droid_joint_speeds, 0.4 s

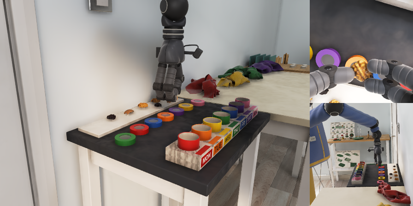R joints 112 10 -115 101 -65 16 56, 723 86 70, 1 0 -100, -55 84 0, 16, tips 0 -22 158, 15 18 160, -15 16 159. Torso joints 566. Camera 122 525 274, 81 -51 -28, -53 -85 1

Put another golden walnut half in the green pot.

[0.05, 0.22, 0.07, 0.62, 0.00, -0.19, 0.37, 1.00, 0.000, 0.002, 0.000, 0.000, -0.002, 0.001, 0.000, -0.003, 0.000, 0.002]
